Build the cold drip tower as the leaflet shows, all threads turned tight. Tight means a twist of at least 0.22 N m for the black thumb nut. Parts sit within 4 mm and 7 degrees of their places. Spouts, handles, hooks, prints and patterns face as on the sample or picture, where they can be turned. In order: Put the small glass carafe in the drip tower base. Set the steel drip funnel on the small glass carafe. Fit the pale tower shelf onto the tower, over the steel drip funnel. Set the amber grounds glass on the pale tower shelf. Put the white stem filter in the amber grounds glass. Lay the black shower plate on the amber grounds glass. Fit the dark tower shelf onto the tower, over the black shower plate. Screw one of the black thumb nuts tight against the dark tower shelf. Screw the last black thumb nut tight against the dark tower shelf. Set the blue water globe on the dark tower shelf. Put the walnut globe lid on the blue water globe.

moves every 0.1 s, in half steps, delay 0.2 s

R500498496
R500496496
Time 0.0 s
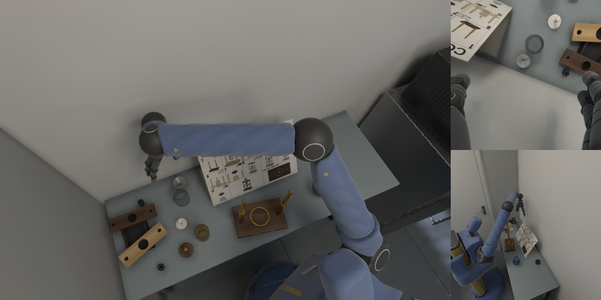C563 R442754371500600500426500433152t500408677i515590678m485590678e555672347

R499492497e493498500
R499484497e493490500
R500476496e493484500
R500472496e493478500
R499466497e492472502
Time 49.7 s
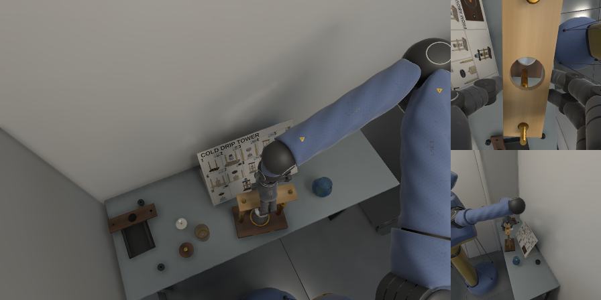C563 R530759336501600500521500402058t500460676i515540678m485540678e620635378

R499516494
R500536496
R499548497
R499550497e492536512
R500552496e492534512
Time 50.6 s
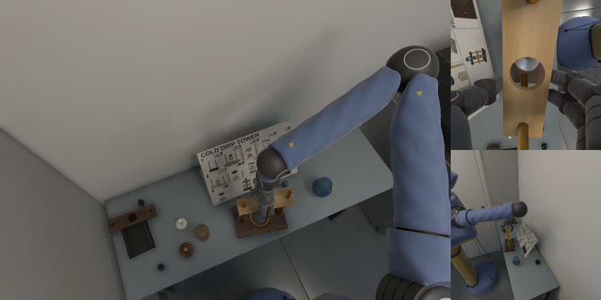C563 R530776336501600500521500402058t500460676i515540678m485540678e614647383

R499550497e496540510
R499542497e496534507
R500532496
R500516496
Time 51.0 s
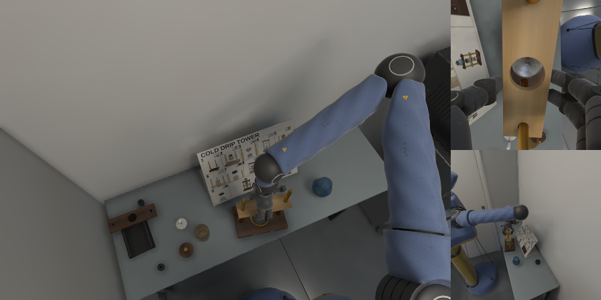C563 R530786336501600500521500402058t500460676i515540678m485540678e612653384

hold
hold
hold
hold
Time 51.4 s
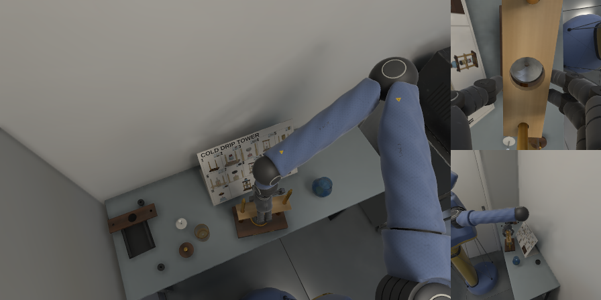C563 R530791336501600500521500402058t500460676i515540678m485540678e611656385

R499498497
R499500497
R498502496
R498502496
R499502497
hold
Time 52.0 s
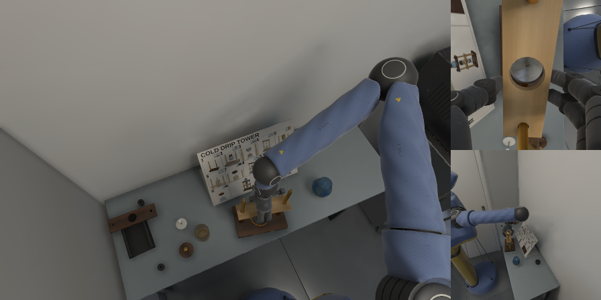C563 R530791336501600500521500402058t500460676i515540678m485540678e611657385

R499496497
hold
hold
R500498496
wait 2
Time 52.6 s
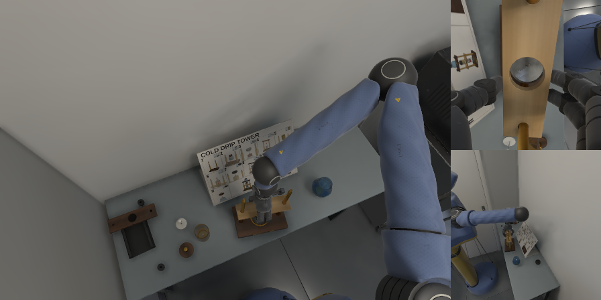C563 R530791336501600500521500402058t500460676i515540678m485540678e611657385

Rt500518496i500485497m500486497
Rt500505499i500496499m500496499
Rt500499500i500501500m500501500
Rt500498500i500502500m500502500
Rt500497500i500503500m500503500
Rt500496500i500504500m500504500
Rt500490500i500508500m500509500
Rt500492500m500507500
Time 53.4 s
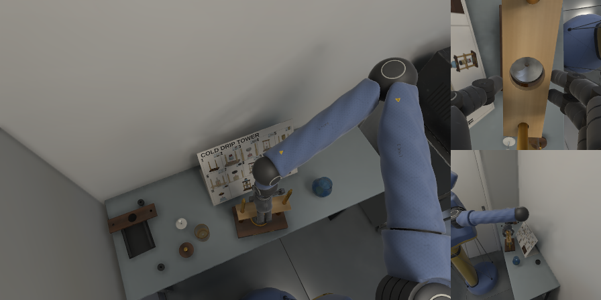C563 R530791336501600500521500402065t500456676i515543678m485543678e611657385

Rt500495500
hold
hold
hold
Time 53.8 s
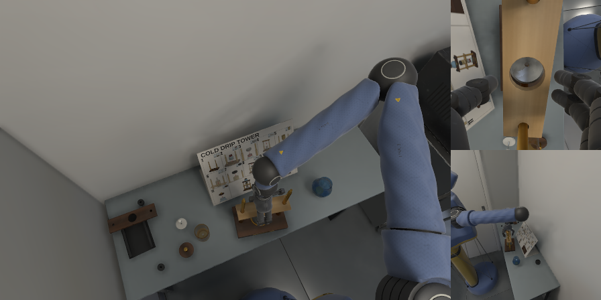C563 R530791336501600500521500402080t500448676i515550678m485550678e611657385

R499476497t500501500i500499500m500499500
R498454496t500507500i500495500m500495500
R493434496t500502500i500498500m500498500
R488424492t500508500i500494500m500493500e510452488
R474430493t500499500i500501500m500500501e493452488
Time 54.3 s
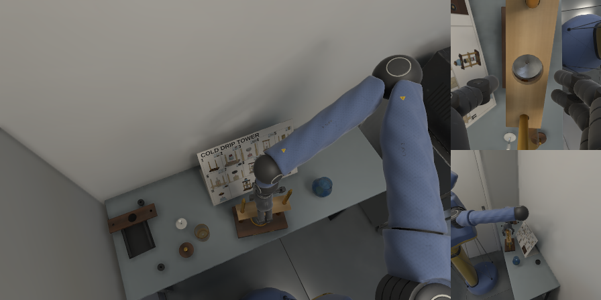C563 R530785336501600500521500402074t500452676i515548678m485548678e612654384

R457446489t500498500i500501500m500501500e474464493
R431462485e443476497
R411474479e417482497
R401490473e405490496
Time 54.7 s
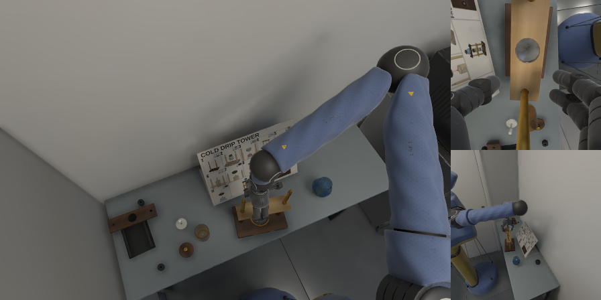C563 R523772335501600500521500402073t500452676i515547678m485547678e609644382

R402504468e399506495
R404520465e399516495
R410532462e402530494
R419548460501500503500e406540492
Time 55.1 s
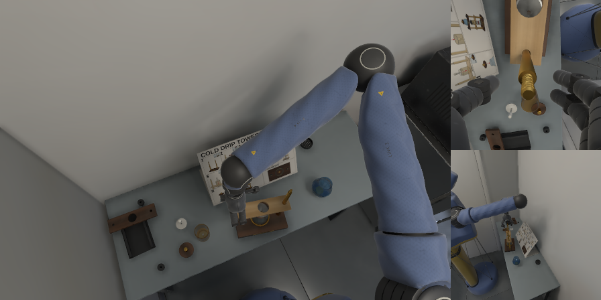C563 R500772328501600500521500402074t500451676i515548678m485548678e581642380

R425558462e411548491
R431566463e417556490
R433572467e422562488
R439574473e432562488
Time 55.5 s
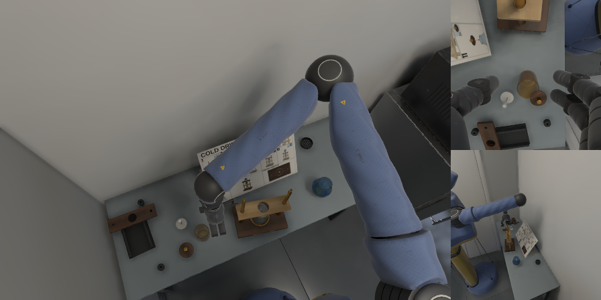C563 R483784321501600500521500402075t500451676i515548678m485548678e559651378

R446574480e442558487
R463564488
R479548492
R493524496
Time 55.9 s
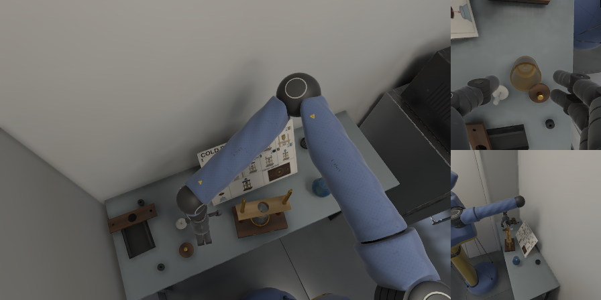C563 R471800317501600500521499402075t500451676i515548678m485548678e545663374

R499508497
hold
hold
R498512499
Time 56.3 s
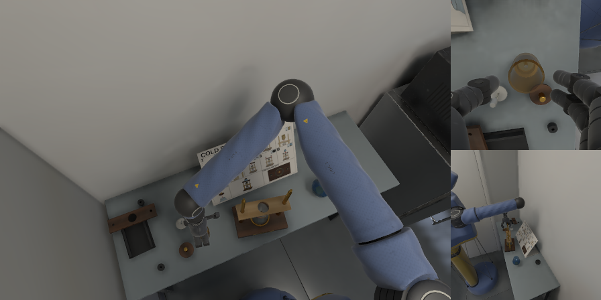C563 R470803317500600500521500402075t500451676i515548678m485548678e544665374

R498528499
R499538497
R499538497
R501532498
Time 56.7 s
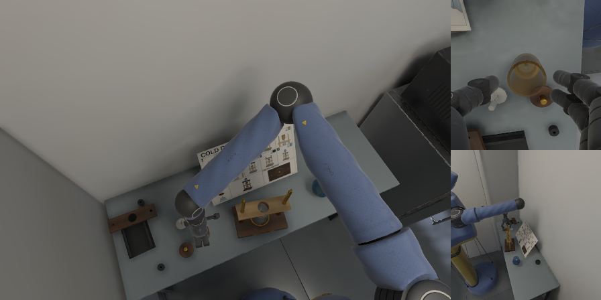C563 R470809317500600500521500402075t500451676i515548678m485548678e543670374

R501522498
R500510496
R500502496
R499498497
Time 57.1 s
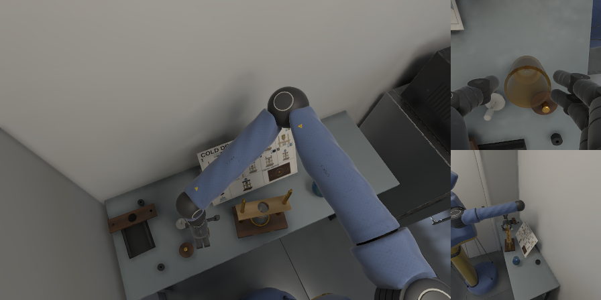C563 R470814317500600500521500402075t500451676i515548678m485548678e543674374

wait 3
Rt500505500i500495500m500495500
hold
Rt500505500i500495500m500495500
Rt500505500i500495500m500495500
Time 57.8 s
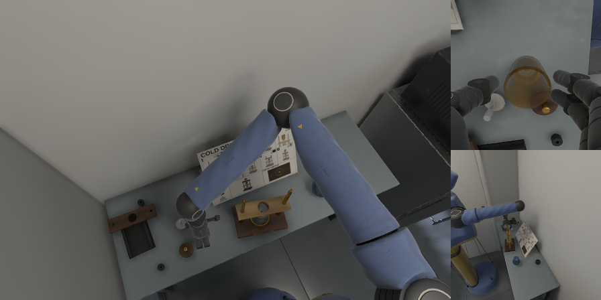C563 R470814317500600500521500402070t500453676i515546678m485546678e543674374

Rt500505500i500495500m500495500
Rt500505500i500495500m500495500
Rt500505500i500495500m500495500
Rt500499500i500499500m500495500
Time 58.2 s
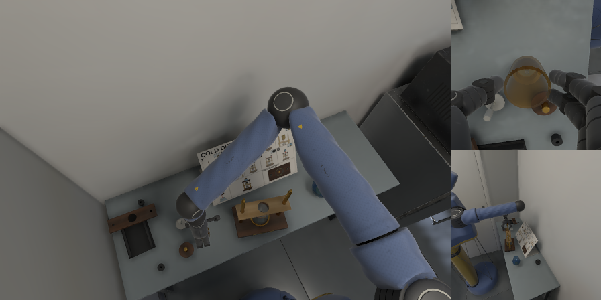C563 R470814317500600500521500402059t500459676i515540678m485540678e543674374

Rt500504500i500497500m500498500
Rt500509498i500494499m500495499
Rt500514497i500491498m500493498
Rt500512497m500492498
Rt500512497i500490498m500490498
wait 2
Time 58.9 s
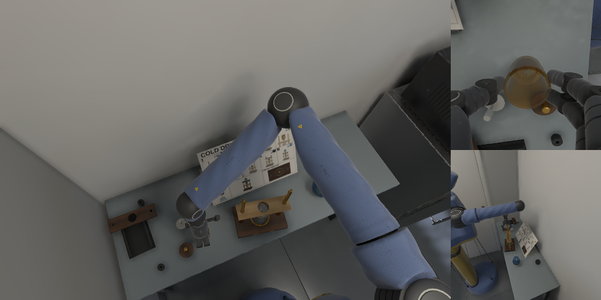C563 R470814317500600500521500402054t500461676i515538678m485538678e543674374

R499478497e504486500
R499456497e511466505
R501426498e517448504
R501406503502502501500e522434502
R505402510e533434504
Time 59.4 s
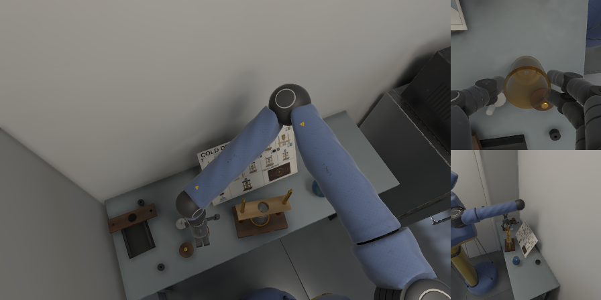C563 R470806317500600500521500402054t500461676i515538678m485538678e544667375

R508404524500500500500e546438510
R518422542e558448513
R527434562e570454516
R538446579e583464519
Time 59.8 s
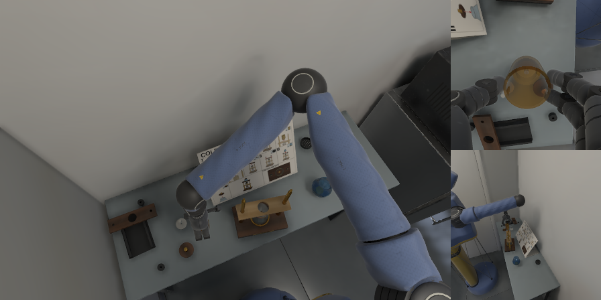C563 R473787323499600500521501402054t500461676i515538678m485538678e553653376

R544452587e590470519
R551460587e595474518
R555460585e593478514
R562456577e597478512
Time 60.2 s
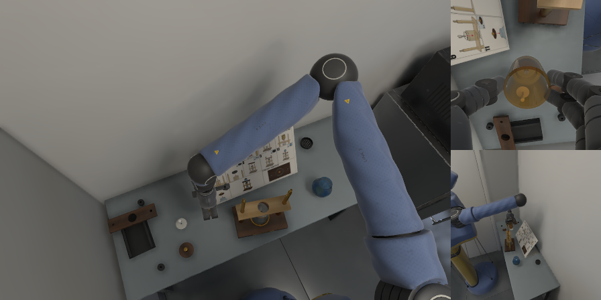C563 R481778339499600500521500402054t500461676i515538678m485538678e567647379

R572456569e600478507
R579454558e605478503
R585454545e603482499
R588456525e602482496
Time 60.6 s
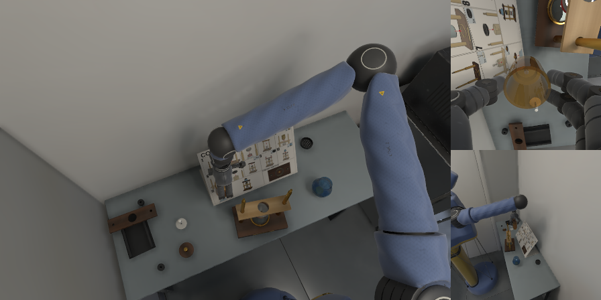C563 R498768356499600500521500402054t500461676i515538678m485538678e595640381

R589462505e600486492
R585470478e586494491
R578478455e576498492
R573490430e559500493
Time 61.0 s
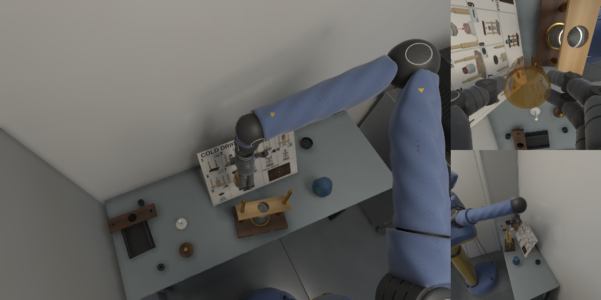C563 R517760359499600500521500402054t500461676i515538678m485538678e616637380

R564500418e544502495
R553508417e527508498
R539514428e513512501
R524522451e506518506
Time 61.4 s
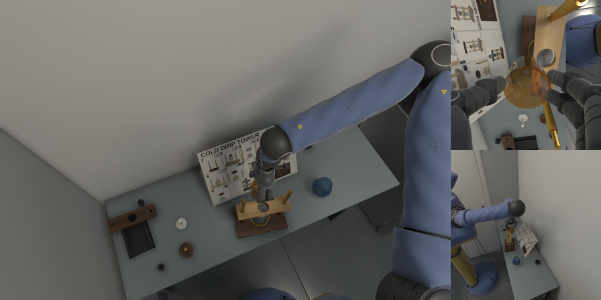C563 R531760343499600501521501402054t500461676i515538678m485538678e625637378

R512526474e503522507
R505518489
hold
hold
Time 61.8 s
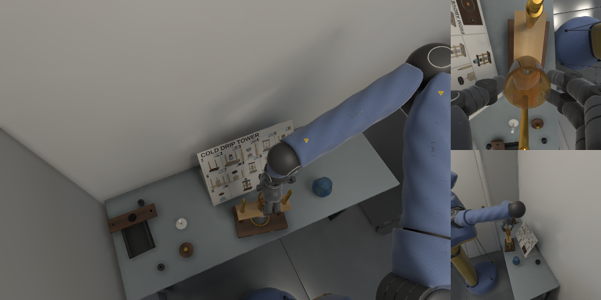C563 R535765337500600501521501402054t500461676i515538678m485538678e624640379

hold
hold
hold
R498498496
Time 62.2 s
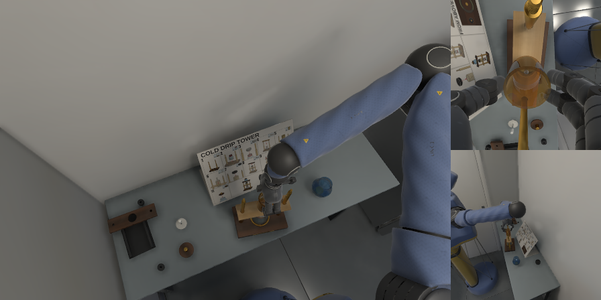C563 R535765337500600500521500402054t500461676i515538678m485538678e625639379

R498498496
hold
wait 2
R499500497
R498504496
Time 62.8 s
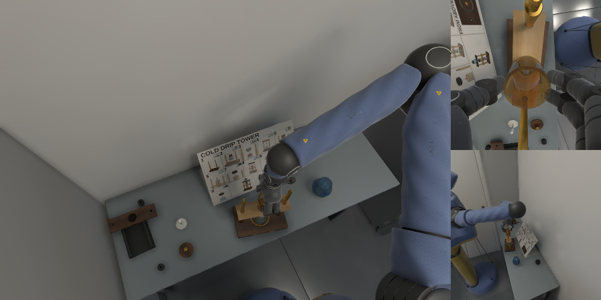C563 R535765337500600500521500402054t500461676i515538678m485538678e624640379

R498508496
R499508497
R500508496
R500506496
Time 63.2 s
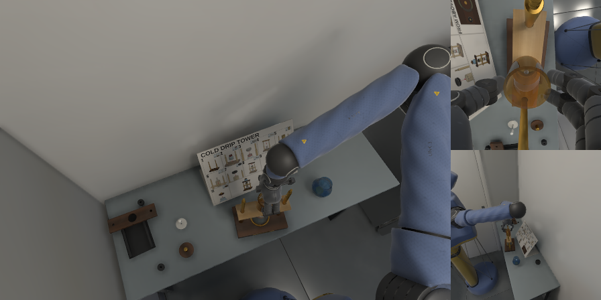C563 R534767337500600500521500402054t500461676i515538678m485538678e624641380

R499506497
R499508497
R499508497
R498508496
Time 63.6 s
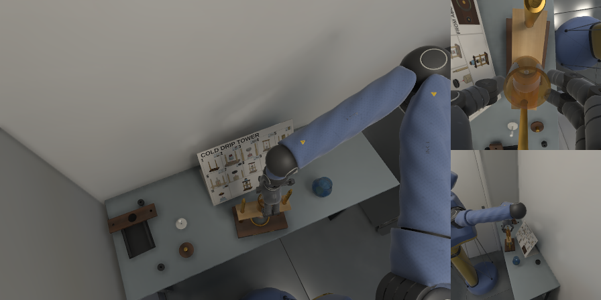C563 R535770337500600500521500402054t500461676i515538678m485538678e623643380

R498508496
R500508496
R500506496
R499506497
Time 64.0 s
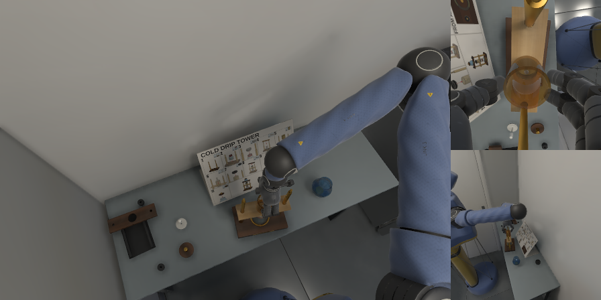C563 R535772337500600500521500402054t500461676i515538678m485538678e622644381

R499508497
R499506497
R499502497
R500496496
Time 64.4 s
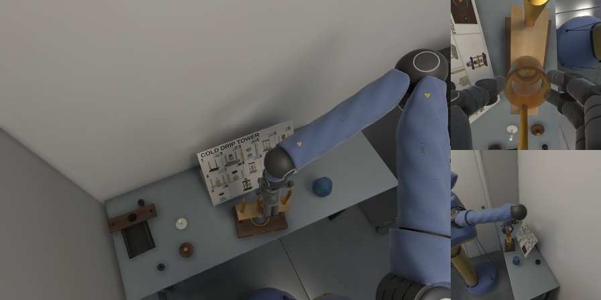C563 R535774337500600500521500402054t500461676i515538678m485538678e622646381

R500496496
hold
hold
hold
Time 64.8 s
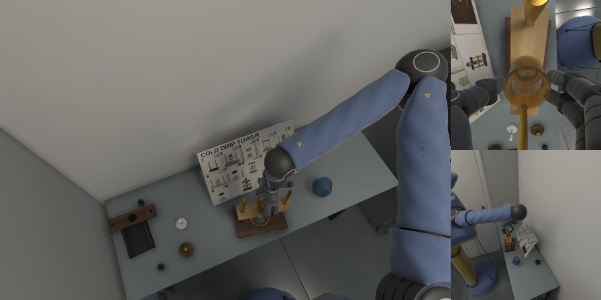C563 R535774337500600500521500402054t500461676i515538678m485538678e622646381

hold
R498498496t500509499i500493499m500493499
Rt500503500i500497500m500498500
Rt500499500i500501500m500501500
Rt500498500i500502500m500502500
Rt500497500i500504500m500503500
Rt500496500i500504500m500504500
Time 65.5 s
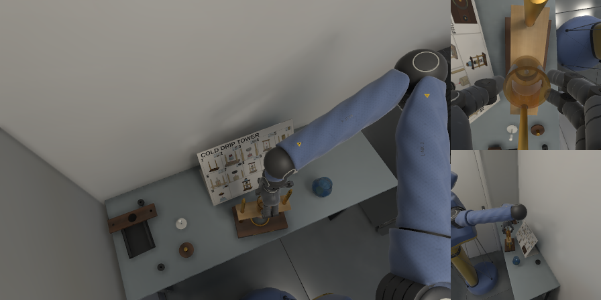C563 R534774337500600500521500402058t500459676i515539678m485540678e622646381

Rt500490500i500510500m500510500
hold
hold
hold
hold
